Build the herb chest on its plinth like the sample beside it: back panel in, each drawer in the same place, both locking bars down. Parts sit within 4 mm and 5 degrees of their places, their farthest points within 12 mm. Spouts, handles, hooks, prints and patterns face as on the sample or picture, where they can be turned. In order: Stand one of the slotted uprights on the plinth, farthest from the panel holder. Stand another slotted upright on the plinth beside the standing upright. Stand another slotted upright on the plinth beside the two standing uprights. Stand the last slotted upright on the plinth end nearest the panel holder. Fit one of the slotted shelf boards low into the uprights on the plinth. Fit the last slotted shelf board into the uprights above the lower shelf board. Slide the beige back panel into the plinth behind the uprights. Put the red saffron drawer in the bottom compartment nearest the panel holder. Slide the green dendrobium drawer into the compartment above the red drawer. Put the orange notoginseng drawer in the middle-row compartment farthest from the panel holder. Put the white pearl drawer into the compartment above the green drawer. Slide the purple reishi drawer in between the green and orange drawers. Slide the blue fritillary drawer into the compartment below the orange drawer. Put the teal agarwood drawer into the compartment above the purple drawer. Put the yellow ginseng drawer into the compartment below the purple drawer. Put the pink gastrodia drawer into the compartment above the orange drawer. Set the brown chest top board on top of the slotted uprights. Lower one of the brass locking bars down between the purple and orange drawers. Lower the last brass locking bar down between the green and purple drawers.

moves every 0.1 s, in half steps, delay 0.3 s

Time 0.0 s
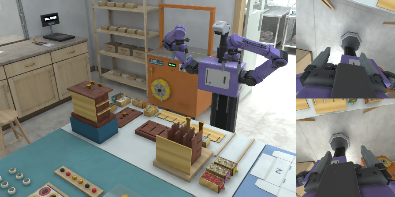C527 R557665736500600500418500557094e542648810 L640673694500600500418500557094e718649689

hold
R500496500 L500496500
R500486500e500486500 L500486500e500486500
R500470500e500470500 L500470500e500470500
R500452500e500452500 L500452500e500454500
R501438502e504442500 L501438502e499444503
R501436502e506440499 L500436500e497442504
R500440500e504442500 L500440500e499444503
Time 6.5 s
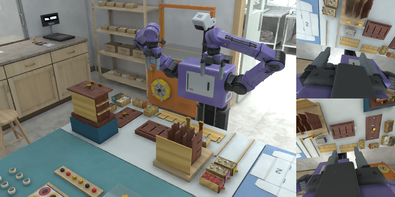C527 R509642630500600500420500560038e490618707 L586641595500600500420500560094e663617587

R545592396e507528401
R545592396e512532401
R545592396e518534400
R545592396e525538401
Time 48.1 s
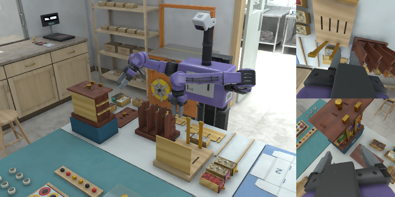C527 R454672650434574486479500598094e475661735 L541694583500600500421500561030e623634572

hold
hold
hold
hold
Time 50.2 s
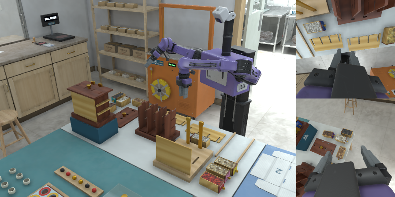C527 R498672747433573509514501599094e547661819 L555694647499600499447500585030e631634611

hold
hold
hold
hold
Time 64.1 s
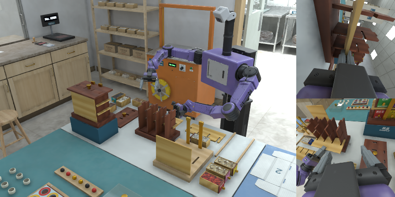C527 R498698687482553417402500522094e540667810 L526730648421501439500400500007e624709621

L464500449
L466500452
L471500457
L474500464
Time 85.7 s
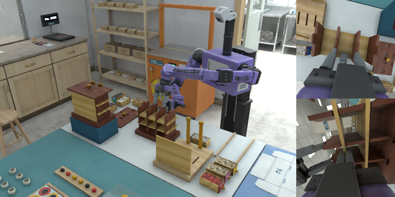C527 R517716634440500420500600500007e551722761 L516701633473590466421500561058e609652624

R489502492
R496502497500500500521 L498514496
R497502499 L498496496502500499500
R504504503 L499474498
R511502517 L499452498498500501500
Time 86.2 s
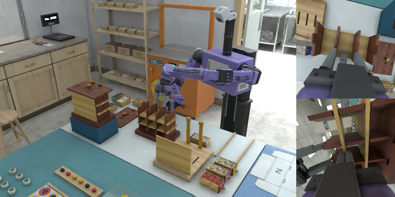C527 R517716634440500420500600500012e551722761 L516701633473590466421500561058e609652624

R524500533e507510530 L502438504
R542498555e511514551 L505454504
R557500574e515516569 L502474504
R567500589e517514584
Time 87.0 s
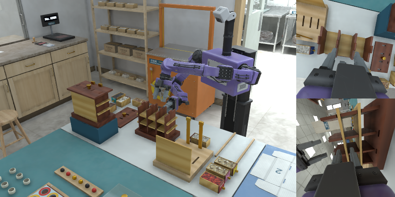C527 R526716647440500420500600500028e553724772 L516692633473590466421500561058e610647625

R547500561
R526500534
hold
hold
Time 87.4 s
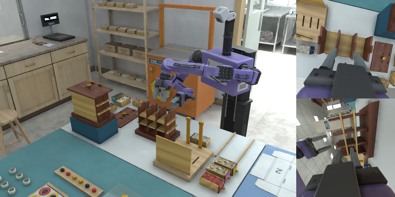C527 R538716663440500420500600500028e557725788 L516692633473590466421500561058e610647625

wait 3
R503500501
R504498503
hold
hold
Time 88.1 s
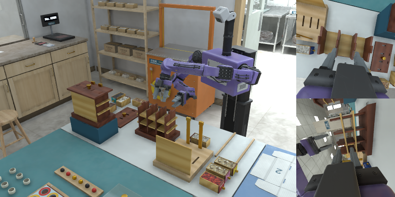C527 R541716665440500420500600500028e558724791 L516692633473590466421500561058e610647625

hold
hold
B504500497
B516500488
B533499475
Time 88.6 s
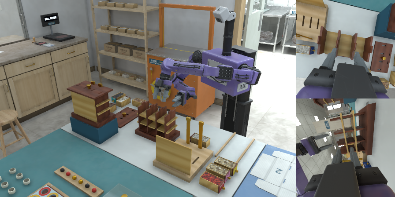C527 R541716666440500420500600500028e558724792 L516692633473590466421500561058e610647625

L491506500500500500500 B547499466
R487508498 B555498462
B556498461
B549499464
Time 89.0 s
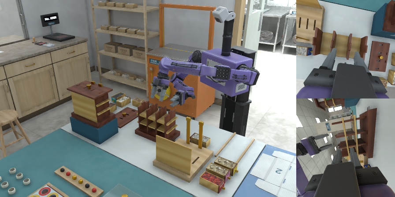C527 R535715667437500423500600500028e555724792 L509691636471590467423499564058e601647624

B536500474
B518500486
R509496500 L509494500
L510494497
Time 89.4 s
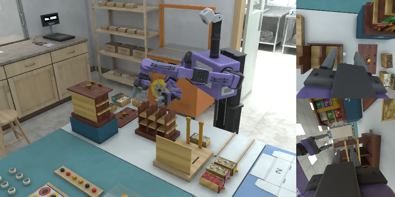C527 R508717669429501430501600500028e544724792 L478693641469590470431500572058e571647619

hold
hold
hold
R497500499
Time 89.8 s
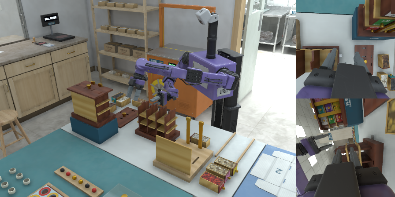C527 R504716670427500431500600500028e541724791 L474692642468590471432500573058e565647618

hold
hold
hold
hold
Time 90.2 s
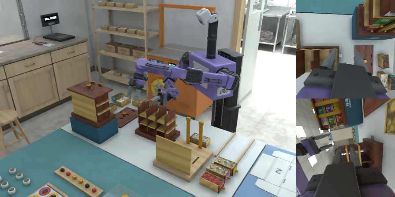C527 R503717670427500432500600500028e542724792 L473693642468590471432500574058e565647618

hold
hold
R502498499502496504500 L506498486502494499500
R500498500506490508540 L513500468504486500468
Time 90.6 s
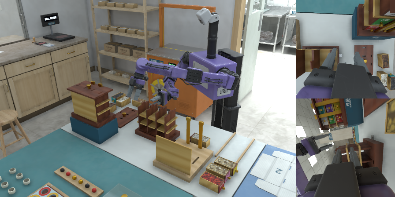C527 R504716671427500432500600500028e542724792 L473692642468590471433500574058e565647618

R500498500513480516540 L523500441507474501500
R502496499516474521540 L533500420509464500500
R503494501518470527525 L540498407511458499500
R503490501519468528500 L543498401512456498500
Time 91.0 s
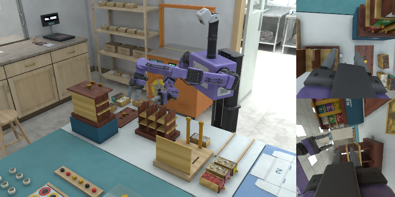C527 R504716670428500430499600501039e541723792 L474692641468590471431499572050e565647617

R503490501522468529500 L543500401513454500500
R503490501522468529500 L543502401513454500500
R504488503522468529500 L545502400513454500500
R502488504522468529500 L545502400513454500500
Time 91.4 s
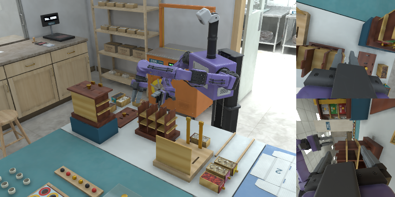C527 R504715670440498420484598510093e537716799 L480692626475592470416495555026e570646609

R503488505520470530500 L545500400512454501500
R503488505521470532500 L546502402512454501500e537516458
R504490507519470533500 L546502402513454500500e539514462
R504492507518470534500 L548502401514454502500e537514463
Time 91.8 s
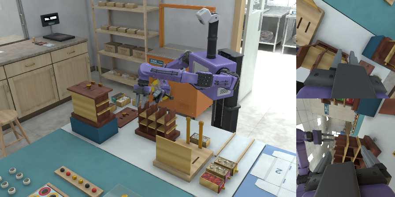C527 R505713671456500410465592517093e533706804 L487693609483594472405492530026e577647601

R504494507518472534500 L549504400514456502500
R504496507516472535500 L550502402513456500500
R505496509514472536500 L551504403513456500500
R506498511514470536500 L552504405513454500500
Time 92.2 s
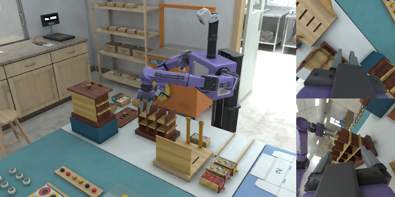C527 R505712672472504404445581519093e531698807 L495693593489596475401490503026e583649594

R504498516512470536500 L555506406512454501500
R503496519512470536500 L556508408512454501500
R500498522510470536500 L559510410513454500500
R499496523508470537500 L560510412514454502500
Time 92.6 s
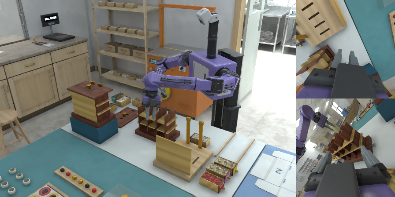C527 R506711673487508401427566515093e531696809 L503693576495598481403490476026e590650589

R495496530505470536500e504496507 L563512413513454502500
R494494532505470536500e497482508 L566512414513456502500
R493492535503470537500e491468509 L570512414513456502500
R494492537503470537500e492472506 L570512418511458503500
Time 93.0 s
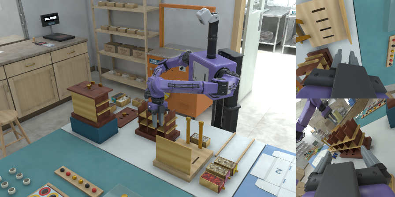C527 R506710677502514401413548505093e533698810 L513695561498599488414493450026e595652586

R495496539503470537500e494476505 L559510431508464503500
R494498541505470536500e493476504 L546508449505472502500
R494500541505470536500e493476504 L525504471
R494502541504470534500e494484501
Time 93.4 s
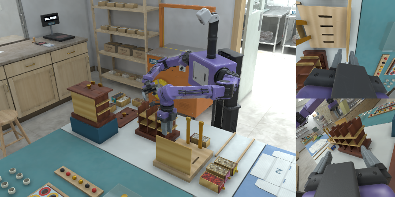C527 R505709682516518403405529489093e532694811 L525697546499600496429496429026e601654582

R497502533503474528500 L503500496500498500500
R498502526502480521500 L500500500
hold
R499502507
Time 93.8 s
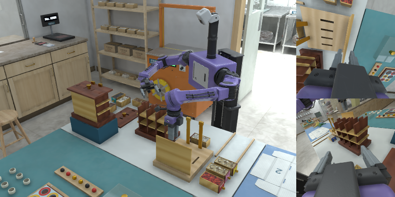C527 R504709689528525408404509473093e531690812 L530698540498600498439497421026e604655581

hold
hold
hold
hold
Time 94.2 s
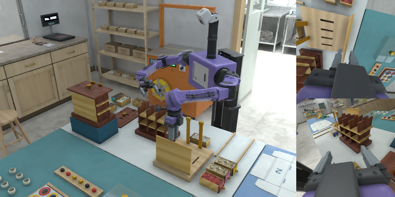C527 R504710693534529410406500465093e531690812 L530698540498600498439497421026e604655581

hold
L500512500
L499526498
L501546497
L500558496
L501556497
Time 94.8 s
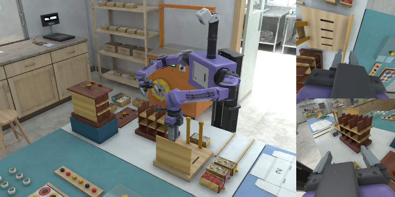C527 R504710693534529410406500465093e531690812 L530698540498600498439497421026e604655581

L499544498
L500524500
hold
hold
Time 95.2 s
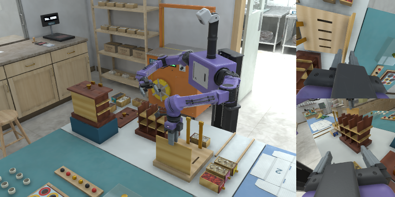C527 R504710693534529410406500465093e531690812 L530707539498600498439497421026e605659580

L500500500500500500474
hold
hold
hold
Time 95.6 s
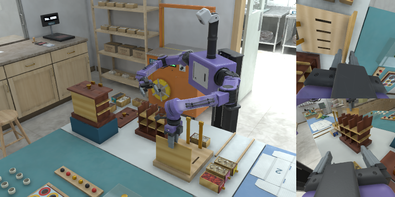C527 R504710693534529410406500465093e531690812 L530710539498600498439497421026e605660580

L500498500
L501482502
L501462502
L501444502
L501440502
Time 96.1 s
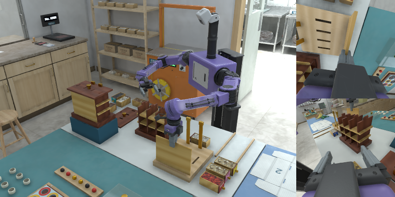C527 R504710693534529410406500465093e531690812 L530710539498600498439497421005e605660580

L501456502
hold
hold
L500498500
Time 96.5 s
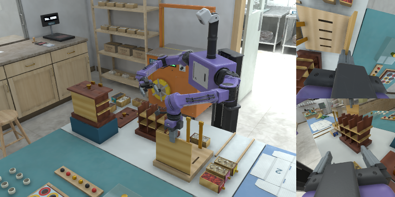C527 R504710693534529410406500465093e531690812 L530702539498600498439497421005e604657581

hold
hold
hold
hold
L501498502
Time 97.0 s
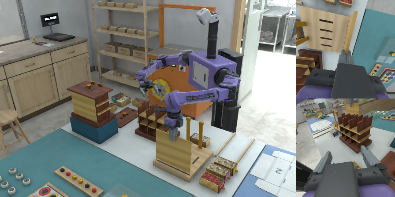C527 R504710693534529410406500465093e531690812 L530700539498600498439497421005e604656581

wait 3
L492492520
L485488540
L469486575502500499500e498498501
L460486602e496502500
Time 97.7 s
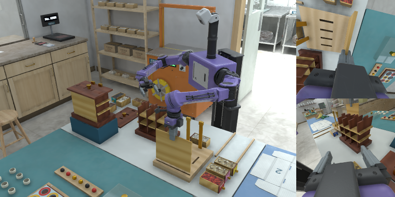C527 R504710693534529410406500465093e531690812 L530700539498600498439497421005e604656581

L451490622
L450494630
L448496631
L449498632
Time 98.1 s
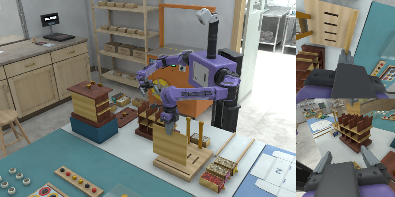C527 R504710693534529410406500465093e531690812 L525698552499600498439498421005e604655581

L449498632502502499500
L449500632
L451502631
L451506631502500499500
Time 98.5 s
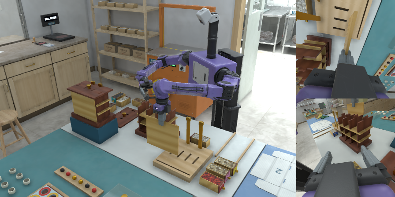C527 R504710693534529410406500465093e531689812 L517698574499600498439498421005e601655582

L453510630
L455512625502500499500e438510537
L462512605
L472512580502500499500
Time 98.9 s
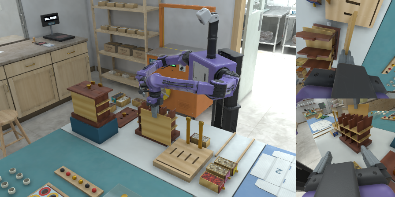C527 R504710693534529410406500465093e531689812 L508698596500600499439499421005e593654586

L483506545
hold
hold
hold
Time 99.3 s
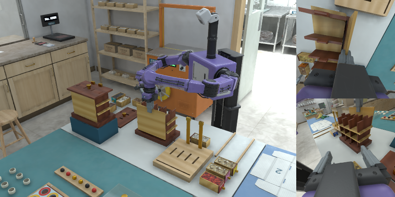C527 R504710693534529410406500465093e531689812 L502701613500600500439500421005e583656592

hold
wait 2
L504504503502500499500
L507508505
L505516506504500498500
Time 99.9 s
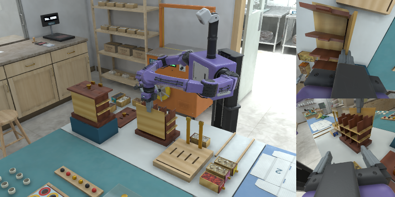C527 R504710693534529410406500465093e531689812 L501701614500600500439500421005e582656593

L504518503
L501520502
L500520500
hold
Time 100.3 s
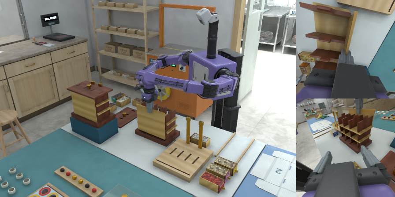C527 R504710693534529410406500465093e531689812 L502703615501600501439502421005e582657593

hold
hold
hold
L503506501498500501500
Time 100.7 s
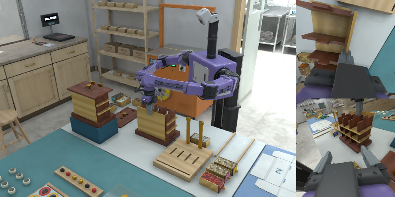C527 R504710693534529410406500465093e531689812 L502706615501600502439502421005e582658592

L504514503
L504520503496500502500
L502520504
L502514504
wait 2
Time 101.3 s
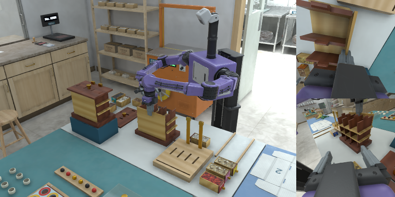C527 R504710693534529410406500465093e531689812 L502708615501600501439501421005e583659592

L500500500500500500500
hold
hold
hold
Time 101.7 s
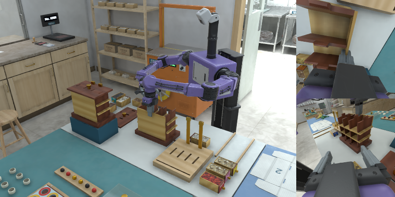C527 R504710693534529410406500465093e531689812 L503709616500600500439500421005e583660592

L503500501500500500510
L503500501500500500504
L503498501
L500488500
L500476500
L500466500
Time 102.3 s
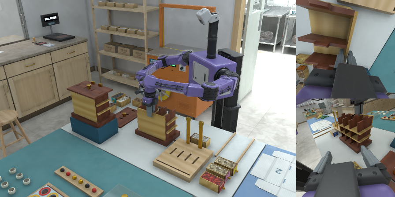C527 R504710693534529410406500465093e531689812 L503709616500600500439500421014e583660591

L500462500
L500460500
L500458500
L500462500500498500500
